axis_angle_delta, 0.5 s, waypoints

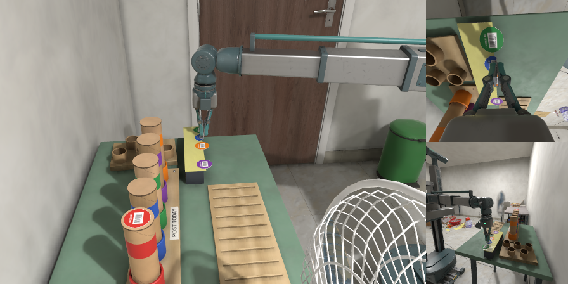R 864 -224 75, 4 0 -100, -100 0 -4, 0. Base. Camera 923 722 599, -8 -85 -51, -100 9 0

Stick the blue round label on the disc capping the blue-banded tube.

position: 0.5 1.3 4.8; rotation: 0.12 -0.99 -0.01 1.2; gripper: 0.0
base: 0.0 0.0 0.0
